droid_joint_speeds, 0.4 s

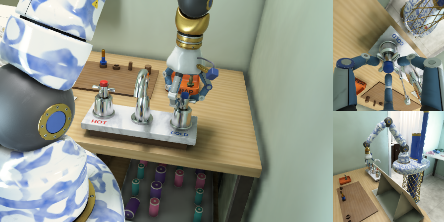R joints 29 28 5 110 -3 43 -126, 452 -185 959, 0 1 -100, -22 98 0, 44, tips 0 -30 132, 26 15 132, -26 15 132. Torso joints 582. Base. Camera -282 -191 1372, 85 4 -52, 11 -99 10

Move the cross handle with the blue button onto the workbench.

[0.05, 0.03, 0.00, 0.05, 0.00, -0.08, -0.05, 0.76, 0.000, 0.015, 0.000, -0.010, -0.005, 0.000, 0.011, -0.005, 0.000, 0.000, 0.000, 0.000, 0.000]
